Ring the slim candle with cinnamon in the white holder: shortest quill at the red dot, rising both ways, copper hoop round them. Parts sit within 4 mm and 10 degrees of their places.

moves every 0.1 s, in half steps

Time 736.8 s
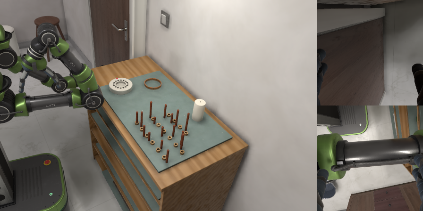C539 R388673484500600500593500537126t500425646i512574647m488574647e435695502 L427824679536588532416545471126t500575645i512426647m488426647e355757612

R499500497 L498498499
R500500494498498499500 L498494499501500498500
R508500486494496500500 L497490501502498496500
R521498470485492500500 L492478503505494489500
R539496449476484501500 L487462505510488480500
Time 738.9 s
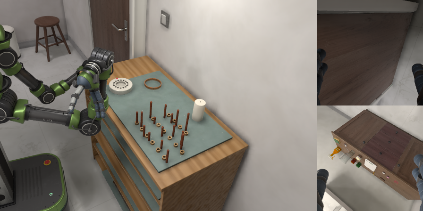C539 R450663434504564423553564556126t500425646i512574647m488574647e435721483 L417802679553568551439572467126t500575645i512426647m488426647e337772600

R625492435459470511500
R627494436459468511500
R627496436461468510500
R626498438461468510500
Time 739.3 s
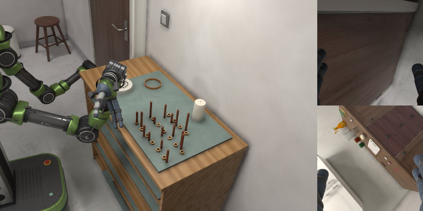C539 R470661424514547413540578548126t500425646i512574647m488574647e433727477 L417802679553568551439572467126t500575645i512426647m488426647e337772600

R626500438462468508500
R626502438462466508500
R624504437462464508500
R621504434462464508500
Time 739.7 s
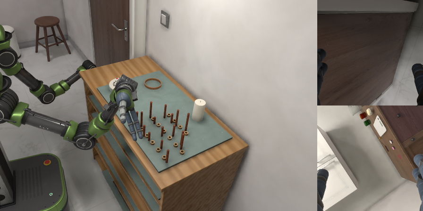C539 R491661414527529408528589537126t500425646i512574647m488574647e431731471 L417802679553568551439572467126t500575645i512426647m488426647e337772600

R617506434463464506500
R613508432465462507500
R607510430465462507500
R600512427466462510500
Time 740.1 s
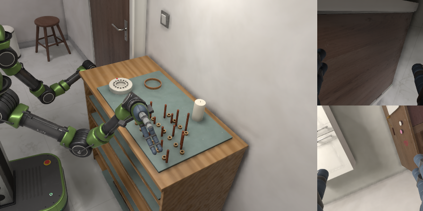C539 R510662403544513411518596523126t500425646i512574647m488574647e429734462 L417802679553568551439572467126t500575645i512426647m488426647e337772600

R593512422466460510500
R584514418467460512500
R573516413468460515500
R563518407470460516500
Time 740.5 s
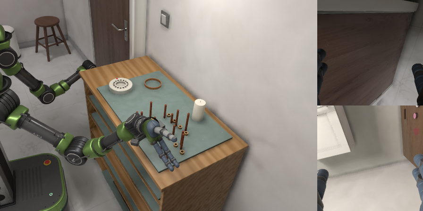C539 R525664391561501421509599508126t500425646i512574647m488574647e427735451 L417802679553568551439572467126t500575645i512426647m488426647e337772600

R546516400470464520500
R528510392471466523500
R513504401476474522500
R502500423482482518500
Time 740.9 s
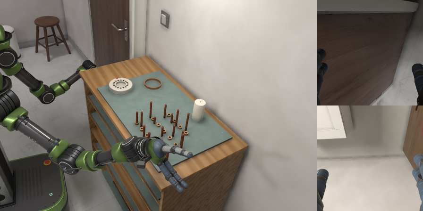C539 R531666377573497432499600495126t500425646i512574647m488574647e423734438 L417802679553568551439572467126t500575645i512426647m488426647e337772600

R498498454488488512500
hold
R495496491
hold
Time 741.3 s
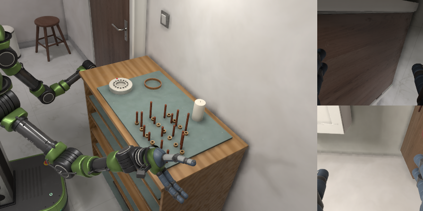C539 R532667369578498437493599488126t500425646i512574647m488574647e422732433 L417802679553568551439572467126t500575645i512426647m488426647e337772600

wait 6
L497500501
hold
hold
L497498501
R497492503 L497494501
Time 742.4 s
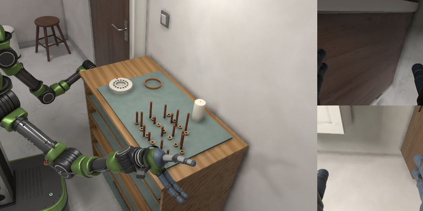C539 R532667369578498437493599488126t500425646i512574647m488574647e422732433 L417802679553568551439572467126t500575645i512426647m488426647e337772600

R497484503e501488503 L497486501e501486503
R497474503e501478503 L497478501e502476501
R495466502e499468502 L499468502e502466501
R495458502e499462502 L497462501e502458501
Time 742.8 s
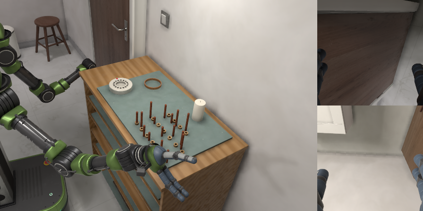C539 R532664369578498437493599488126t500425646i512574647m488574647e422730433 L417799679553568551439572467126t500575645i512426647m488426647e337770600

R495450502e499454502 L497454501e502452501
R495442502e502446501 L498444499e502446501
R495434502e502442501 L498438499e503442503
R495426502e504436500 L500430500e505440504
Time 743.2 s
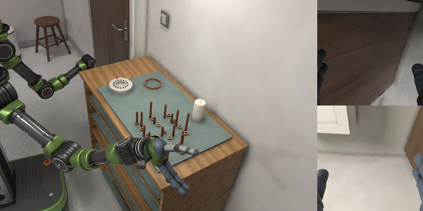C539 R532656369578498437493599488126t500425646i512574647m488574647e422722433 L417791679553568551439572467126t500575645i512426647m488426647e337762600

R495430502e502438501 L499434502e503440503
R495434502e502440501 L497436501e503440503
R495436502e502442501 L497440501e501442503
R495440502e501444503 L497444501e502444501
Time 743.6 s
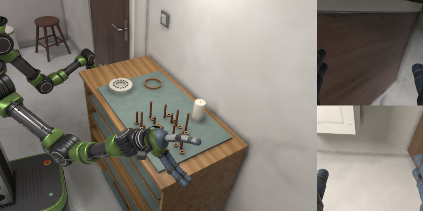C539 R532644369578498437493599488126t500425646i512574647m488574647e422712433 L417779679553568551439572467126t500575645i512426647m488426647e337752600

R495440502e501444503 L497444501e502444501
R495440502e501444503 L497444501e502442501
R495438502e501442503 L497442501e502442501
R495440502e501444503 L498444499e502442501
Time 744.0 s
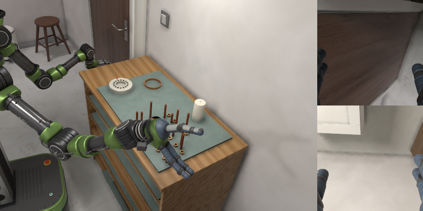C539 R532635369578498437493599488126t500425646i512574647m488574647e422703433 L417770679553568551439572467126t500575645i512426647m488426647e337743600

R495442502e501444503 L498446499e502442501
R495440502e501444503 L498444499e502442501
R495440502e501444503 L499444502e502442501
R495440502e501444503 L499444502e501442503
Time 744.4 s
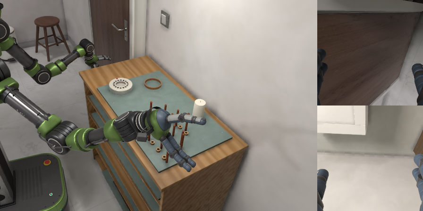C539 R532626369578498437493599488126t500425646i512574647m488574647e422694433 L417762679553568551439572467126t500575645i512426647m488426647e337734600

R495438502e502442501 L497440501e503442503
R495438502e502442501 L497442501e501442503
R495440502e501444503 L497442501e502442501
R495440502e501444503 L497444501e502442501
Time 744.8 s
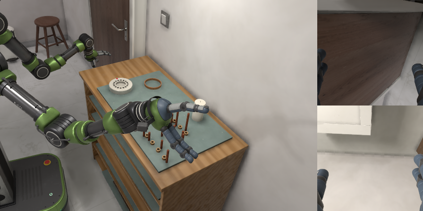C539 R532618369578498437493599488126t500425646i512574647m488574647e422685433 L417753679553568551439572467126t500575645i512426647m488426647e337725600

R495438502e501442503 L497442501e502442501
R495438502e501442503 L497442501e502442501
R495440502e501444503 L497444501e502442501
R495438502e501444503 L497442501e502442501
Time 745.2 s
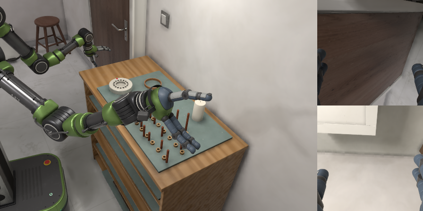C539 R532608369578498437493599488126t500425646i512574647m488574647e422676433 L417743679553568551439572467126t500575645i512426647m488426647e337716600

R495440502e501444503 L497444501e502442501
R495438502e501442503 L498442499e504442502
R495440502e501444503 L498444499e502442501
R494440504e501444503 L497442501e502442501
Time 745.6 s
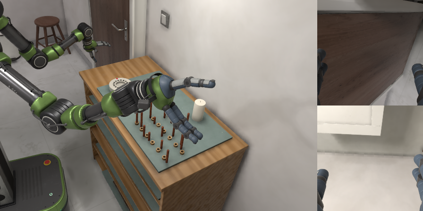C539 R532599369578498437493599488126t500425646i512574647m488574647e423666433 L417734679553568551439572467126t500575645i512426647m488426647e337707600

R494440504e501444503 L497442501e501442503
R494438504e501444503 L497442501e503442503
R495440502e501444503 L497444501e503442503
R495440502e501444503 L497444501e502442501
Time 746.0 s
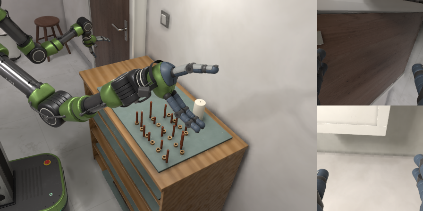C539 R532591369578498437493599488126t500425646i512574647m488574647e422658433 L417726679553568551439572467126t500575645i512426647m488426647e337698600

R495440502e501444503 L497444501e502442501
R495440502e501444503 L497444501e502442501
R495442502e501444503 L497444501e502442501
R495438502e501442503 L497442501e504442502
